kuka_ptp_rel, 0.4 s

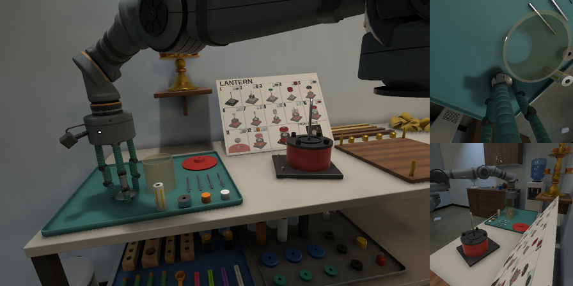R joints -20 19 77 34 -23 82 35, 726 62 22, 0 0 -100, -84 -54 0, 50. Torso joints 740. Base. Camera 254 328 286, 55 -78 -30, -83 -55 -7

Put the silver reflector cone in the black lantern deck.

PTP_REL {A1 -0.16, A2 0.21, A3 -1.50, A4 0.84, A5 -0.30, A6 0.81, A7 -0.35}
GRIP(42.5)
